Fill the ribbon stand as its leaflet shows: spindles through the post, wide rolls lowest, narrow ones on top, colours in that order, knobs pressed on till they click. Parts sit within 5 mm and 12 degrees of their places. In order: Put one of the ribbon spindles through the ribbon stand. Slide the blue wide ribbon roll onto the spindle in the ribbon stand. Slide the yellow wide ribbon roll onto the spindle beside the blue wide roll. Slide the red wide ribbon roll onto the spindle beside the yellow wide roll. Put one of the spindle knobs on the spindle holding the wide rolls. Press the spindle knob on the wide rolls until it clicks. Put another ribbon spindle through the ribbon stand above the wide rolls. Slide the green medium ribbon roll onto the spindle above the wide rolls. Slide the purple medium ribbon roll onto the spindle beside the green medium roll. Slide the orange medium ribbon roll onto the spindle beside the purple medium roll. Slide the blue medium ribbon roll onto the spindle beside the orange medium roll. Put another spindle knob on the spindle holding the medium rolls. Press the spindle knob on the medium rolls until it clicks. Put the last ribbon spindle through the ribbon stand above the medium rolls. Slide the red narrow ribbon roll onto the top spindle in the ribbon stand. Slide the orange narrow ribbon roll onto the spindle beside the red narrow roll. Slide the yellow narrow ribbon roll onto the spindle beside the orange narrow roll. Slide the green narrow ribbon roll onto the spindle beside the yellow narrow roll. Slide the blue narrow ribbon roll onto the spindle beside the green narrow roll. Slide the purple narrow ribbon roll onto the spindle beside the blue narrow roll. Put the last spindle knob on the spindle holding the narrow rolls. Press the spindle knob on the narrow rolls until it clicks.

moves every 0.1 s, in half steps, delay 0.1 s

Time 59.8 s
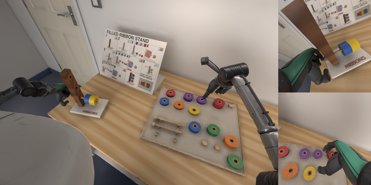C547 R583618362477597502569515571057t515511624i524583625m507583625r490541566l479539559e576585259 L406629368518598496475501403018t516476606i517429608m506457574r490460566l478461559e338578279

R586506500499496470500
R564524499499496476500
R538538500499498482500
R518538501499498488500
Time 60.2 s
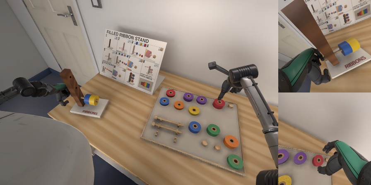C547 R600622362497600500568502573057t515511624i524583625m507583625r490541566l479539559e575585260 L406629368518598496475501403018t516476606i517429608m506457574r490460566l479461559e338578279

R504526500 Li500500499
R500514500500500496500
Re502494496
hold
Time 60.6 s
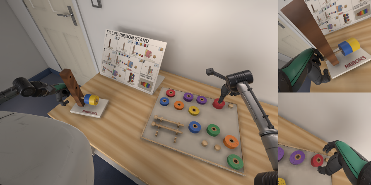C547 R601626362500600500568500573057t515511624i524583625m507583625r490541566l479539559e575586259 L406629368518598496475501403018t516476606i517429607m506457574r490460566l478461559e338578279

Li500501500
hold
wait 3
R498496500
hold
